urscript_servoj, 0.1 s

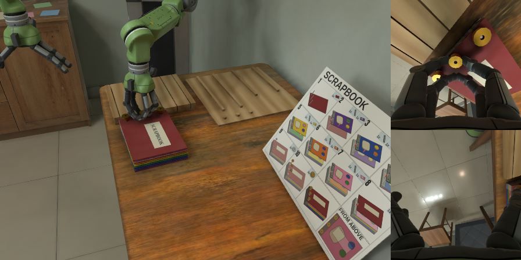R joints 12 0 87 16 46 -128 -61, 548 -299 198, 0 0 -100, -7 100 0, 126, tips 18 -100 127, 18 103 129, -18 101 129, -18 -103 128. L joints -20 6 57 27 32 -101 -64, 561 15 59, 9 -5 -99, 44 90 -1, 18, tips 19 16 146, 18 -18 145, -18 -4 143, -18 7 144. Torso joints 724. Base. Camera 1448 226 654, -81 -3 -59, -4 100 0
servoj([0.2137, 0.0038, 1.5117, 0.2752, 0.7979, -2.2358, -1.0603]) # right
rq_move(0) # right
set_thumb([0.018, -0.100, 0.127]) # right
set_index([0.018, 0.103, 0.129]) # right
set_middle([-0.018, 0.101, 0.129]) # right
set_ring([-0.018, -0.103, 0.128]) # right
servoj([-0.3564, 0.1010, 0.9879, 0.4784, 0.5610, -1.7638, -1.1226]) # left
rq_move(219) # left
set_thumb([0.019, 0.016, 0.146]) # left
set_index([0.018, -0.018, 0.145]) # left
set_middle([-0.018, -0.004, 0.143]) # left
set_ring([-0.018, 0.007, 0.144]) # left
set_torso([0.724])
set_base([0.000, 0.000, 0.0000])

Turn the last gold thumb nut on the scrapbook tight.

servoj([0.2136, 0.0061, 1.5099, 0.2742, 0.7978, -2.2357, -1.0602]) # right
set_thumb([0.018, -0.101, 0.127]) # right
set_middle([-0.018, 0.102, 0.129]) # right
set_ring([-0.018, -0.102, 0.128]) # right
servoj([-0.3558, 0.1028, 0.9725, 0.4878, 0.5709, -1.7627, -1.2289]) # left
rq_move(249) # left
set_thumb([0.018, -0.004, 0.137]) # left
set_index([0.019, 0.009, 0.132]) # left
set_middle([-0.018, 0.016, 0.132]) # left
set_ring([-0.018, -0.014, 0.132]) # left
